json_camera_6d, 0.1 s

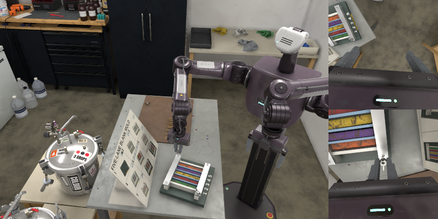R 75 218 1405, 0 79 61, -92 -24 31, 14. L 374 177 993, 1 78 62, 76 40 -51, 110. Base. Camera 1162, -1 -78 -62
{"right": {"position": [0.075, 0.218, 1.405], "rotation": [-0.391, 0.567, -0.725, -0.920, -0.238, 0.311], "gripper": 0.014}, "left": {"position": [0.374, 0.177, 0.993], "rotation": [0.652, -0.476, 0.590, 0.758, 0.401, -0.514], "gripper": 0.110}, "base": [0.000, 0.000, 0.000]}

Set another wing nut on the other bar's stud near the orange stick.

{"right": {"position": [0.075, 0.220, 1.407], "rotation": [-0.391, 0.566, -0.726, -0.920, -0.237, 0.311], "gripper": 0.000}, "left": {"position": [0.374, 0.176, 0.993], "rotation": [0.652, -0.475, 0.591, 0.758, 0.402, -0.513], "gripper": 0.110}, "base": [0.000, 0.000, 0.000]}
